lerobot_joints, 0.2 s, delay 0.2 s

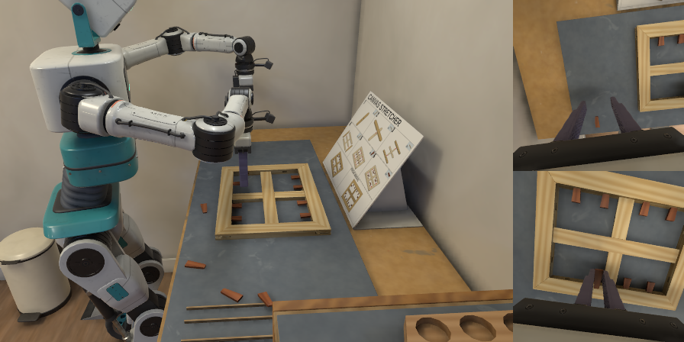R joints 78 36 -84 104 -99 91 82, 438 -137 59, -1 0 -100, -24 -97 1, 19. L joints 100 29 -98 78 99 -89 35, 540 160 153, 0 0 -100, -23 -97 0, 58. Torso joints 362. Base. Camera 178 -1150 613, 26 86 -45, 95 -30 -3
{"right_j1.pos": 78.4, "right_j2.pos": 35.8, "right_j3.pos": -84.4, "right_j4.pos": 103.9, "right_j5.pos": -98.9, "right_j6.pos": 91.5, "right_j7.pos": 81.7, "right_grip.pos": 15, "left_j1.pos": 100.4, "left_j2.pos": 28.8, "left_j3.pos": -98.1, "left_j4.pos": 78.4, "left_j5.pos": 99.5, "left_j6.pos": -88.8, "left_j7.pos": 35.4, "left_grip.pos": 45, "t1.pos": 362.0, "forward.pos": 0.0, "left.pos": 0.0, "turn_left.pos": 0.0}

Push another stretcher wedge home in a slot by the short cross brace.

{"right_j1.pos": 75.4, "right_j2.pos": 33.3, "right_j3.pos": -86.0, "right_j4.pos": 100.3, "right_j5.pos": -102.2, "right_j6.pos": 88.2, "right_j7.pos": 82.3, "right_grip.pos": 12, "left_j1.pos": 100.4, "left_j2.pos": 28.8, "left_j3.pos": -98.1, "left_j4.pos": 78.4, "left_j5.pos": 99.5, "left_j6.pos": -88.8, "left_j7.pos": 35.4, "left_grip.pos": 45, "t1.pos": 362.0, "forward.pos": 0.1, "left.pos": -0.1, "turn_left.pos": 0.0}
